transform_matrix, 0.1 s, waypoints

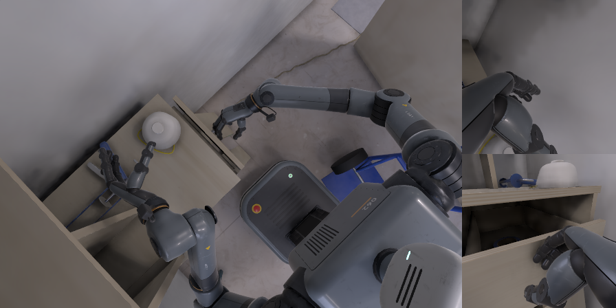R 468 4 758, -33 60 -73, 72 66 21, 37, tips 17 20 124, 26 74 125, 6 73 125, -13 40 66. L 563 219 1186, 72 -64 -26, -56 -76 33, 96, tips 17 13 122, 29 -106 123, 6 -107 125, -18 -107 121. Camera 373 90 1920, 4 -4 -100, -69 -72 1
right matrix: -0.607 0.721 -0.335 0.468 0.456 0.661 0.596 0.004 0.651 0.209 -0.730 0.758; gripper: 0.037; thumb: 0.017 0.020 0.124; index: 0.026 0.074 0.125; middle: 0.006 0.073 0.125; ring: -0.013 0.040 0.066
left matrix: 0.414 -0.560 0.718 0.563 0.088 -0.760 -0.644 0.219 0.906 0.330 -0.265 1.186; gripper: 0.096; thumb: 0.017 0.013 0.122; index: 0.029 -0.106 0.123; middle: 0.006 -0.107 0.125; ring: -0.018 -0.107 0.121

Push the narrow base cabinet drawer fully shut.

right matrix: -0.608 0.721 -0.332 0.468 0.456 0.659 0.598 0.030 0.650 0.212 -0.729 0.759; gripper: 0.040; thumb: 0.017 0.020 0.123; index: 0.027 0.082 0.125; middle: 0.006 0.074 0.125; ring: -0.013 0.041 0.066
left matrix: 0.412 -0.565 0.714 0.563 0.080 -0.759 -0.647 0.219 0.907 0.324 -0.267 1.186
